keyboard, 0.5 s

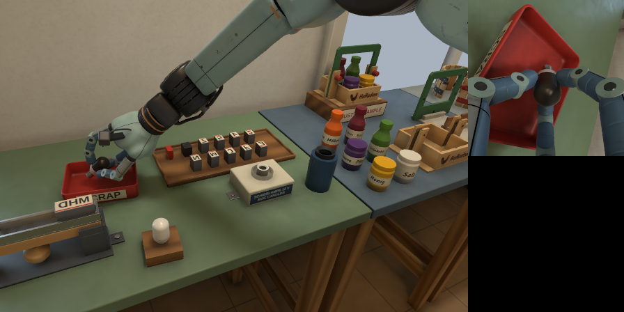R -244 398 549, -71 70 2, -32 -36 88, 21, tips 0 -18 146, 17 10 146, -16 8 146. Base. Camera 453, 3 55 84, 100 -6 0

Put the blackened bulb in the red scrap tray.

> a1 f10 z8 thumb 0 -14 4 index 19 10 8 middle -18 8 7
